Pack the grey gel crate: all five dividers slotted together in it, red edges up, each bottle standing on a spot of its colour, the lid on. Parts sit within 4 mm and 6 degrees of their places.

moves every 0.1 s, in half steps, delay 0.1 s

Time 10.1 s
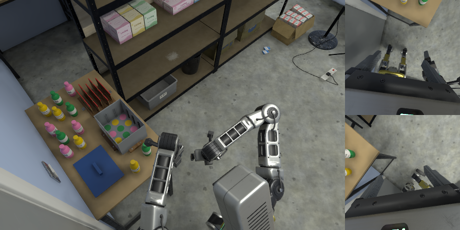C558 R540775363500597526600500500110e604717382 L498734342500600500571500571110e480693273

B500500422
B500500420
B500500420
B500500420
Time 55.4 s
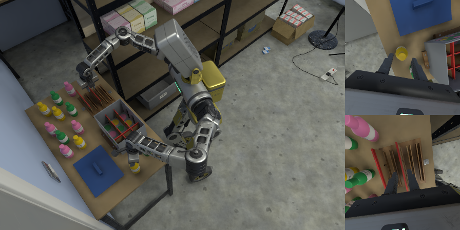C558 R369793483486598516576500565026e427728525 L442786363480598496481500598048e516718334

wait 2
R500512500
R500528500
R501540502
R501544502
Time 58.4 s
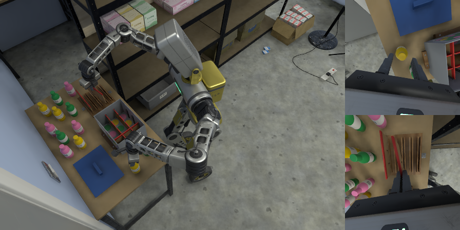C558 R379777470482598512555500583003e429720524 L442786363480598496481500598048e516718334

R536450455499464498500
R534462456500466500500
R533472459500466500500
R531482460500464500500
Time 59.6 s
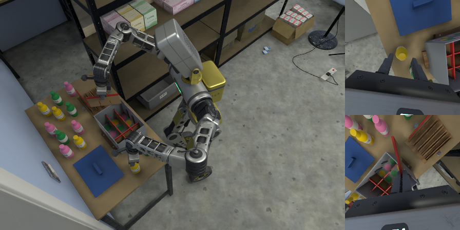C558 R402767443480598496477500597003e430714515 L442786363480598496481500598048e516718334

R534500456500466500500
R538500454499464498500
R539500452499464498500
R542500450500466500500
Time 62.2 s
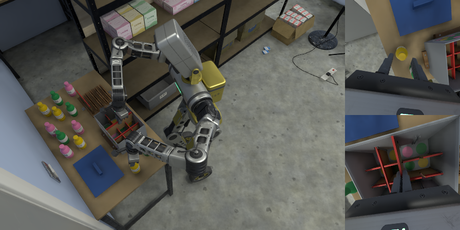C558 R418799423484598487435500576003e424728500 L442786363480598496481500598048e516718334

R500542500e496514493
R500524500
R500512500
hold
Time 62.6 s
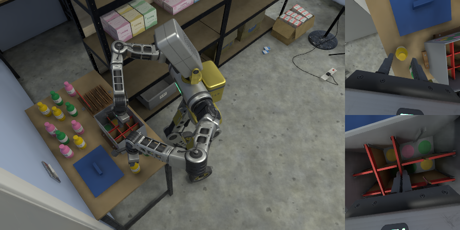C558 R418805423484598487435500576003e423730499 L442786363480598496481500598048e516718334

R500502500
hold
R500502500500500500517
R500500500
hold
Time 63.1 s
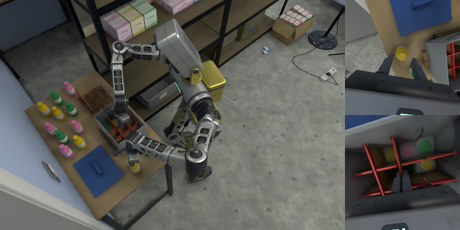C558 R418805423484598487435500576020e423730499 L442786363480598496481500598048e516718334

R500498500
R500494500
R500478500
R500456500
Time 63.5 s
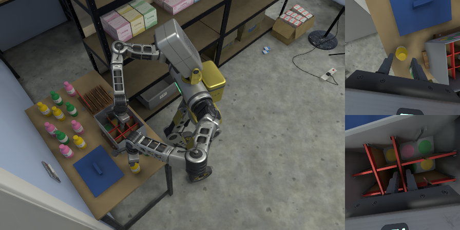C558 R418802423484598487435500576020e423729499 L442786363480598496481500598048e516718334

R498428501
R496408502500502500500
R490402507500504500500
R482406513502508499500
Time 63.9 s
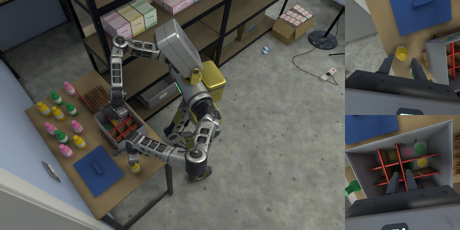C558 R417785423484598486436500577020e425722502 L442786363480598496481500598048e516718334

R464436527502520499500e512470521
R446468540500530500500e507484528
R440490545500536500500e503496528
R445498543500536500500
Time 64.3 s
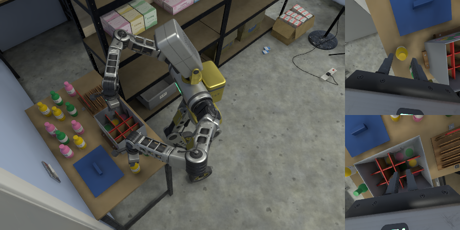C558 R407775431482598490453500588020e427718508 L442786363480598496481500598048e516718334

R450502538500536500500
R451500536500536500503
R454500534500536500500
R457500535501536502500
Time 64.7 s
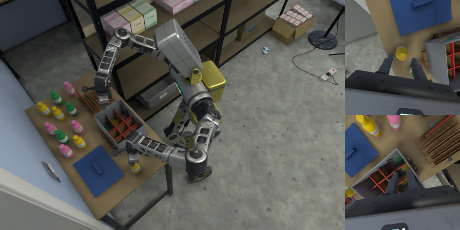C558 R397775439480598495478500598023e427718511 L442786363480598496481500598048e516718334

R457502535501536502500
R456504533500536500500
R458508532500534500500
R460510531500534500503
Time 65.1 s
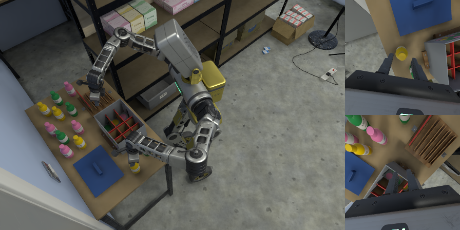C558 R386777447480598502509500600024e427720512 L442786363480598496481500598048e516718334

R459512534500536500500
R459514534501536502500
R458514532501536502500
R456514533500536500500e497504490
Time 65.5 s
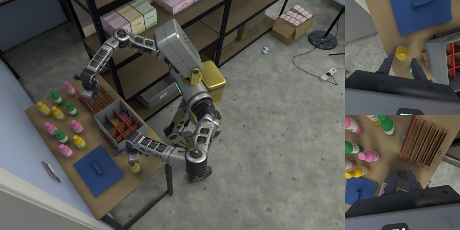C558 R378779454480598507533500595026e426722512 L442786363480598496481500598048e516718334

R456516533500534500500
R454516534501534502500
R452518537500536500500
R451520540500536500500
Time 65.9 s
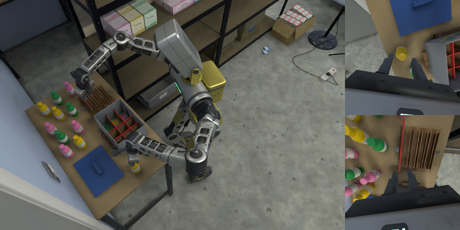C558 R368783462483598512557500582026e425724509 L442786363480598496481500598048e516718334

R447528542501534502500
R447536542501532502500
R458538532500522500500
R474536520500512500500
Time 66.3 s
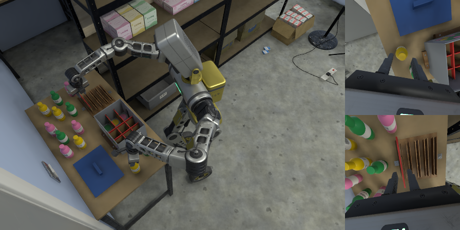C558 R357790470487598516574500567026e423731504 L442786363480598496481500598048e516718334

R488522508501506502500
hold
R498500501
hold
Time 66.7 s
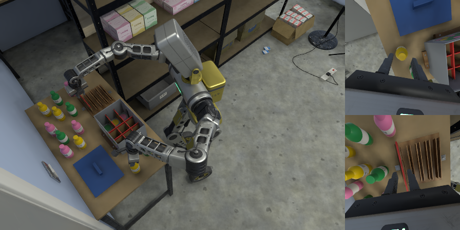C558 R355793471486598516576500565026e423733502 L442786363480598496481500598048e516718334

hold
hold
hold
R500512500497500499500
R501526502
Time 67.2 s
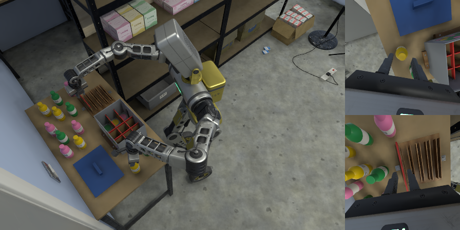C558 R355794471486598516576500565026e422734503 L442786363480598496481500598048e516718334

R503540501
R502544499
R500536500
R500524500
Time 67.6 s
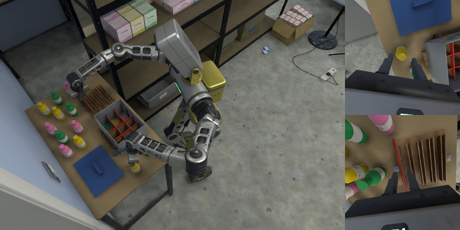C558 R356802472487598515576500565026e422738503 L442786363480598496481500598048e516718334

R500516500
R500508500
hold
R500502500500498500474
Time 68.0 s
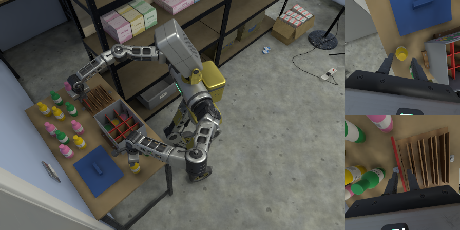C558 R356805472487598515576500565026e422739503 L442786363480598496481500598048e516718334

hold
hold
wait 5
R500498500
R500480500
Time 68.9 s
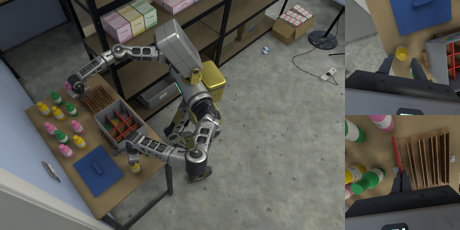C558 R356805471486598515575500566003e422739503 L442786363480598496481500598048e516718334

R504456498
R515432490500492500500
R526420480500484500500
R538424472500474500500
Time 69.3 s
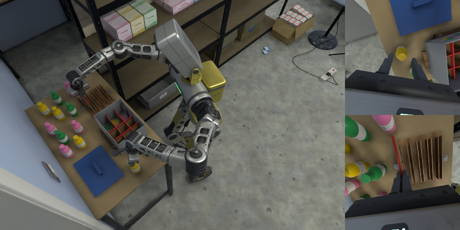C558 R360789468485598514570501572003e423731506 L442786363480598496481500598048e516718334

R548438467500466500500
R548448467500464500500e512462523
R545454469502464499500e511466513
R541458471501462497500e511472513
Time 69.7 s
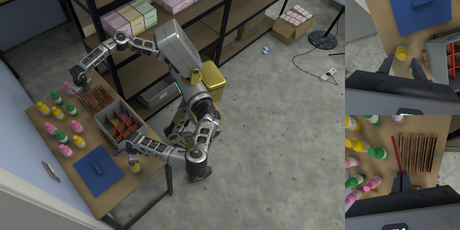C558 R369779462482598510550500586003e426723511 L442786363480598496481500598048e516718334

R539460470499462498500
R537462471500464500500
R538466472500464500500
R538470472500462500500
